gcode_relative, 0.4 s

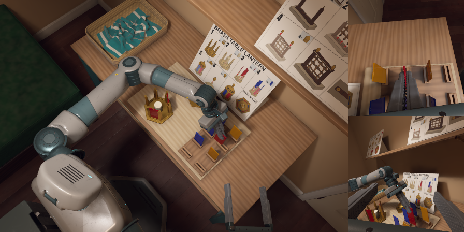R 471 -321 1197, 66 74 -7, 68 -64 -36, 128. L 623 -110 969, 5 -49 -87, -100 -10 0, 3. Base. Camera 212 -248 2166, 25 27 -93, 75 -67 0

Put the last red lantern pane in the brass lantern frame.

T1 G91 G1 X-0.3 Y0.5 Z0.2
T2 G91 G1 X-29.2 Y67.8 Z32.7 A1.7 B0.0 C16.0 S0.0
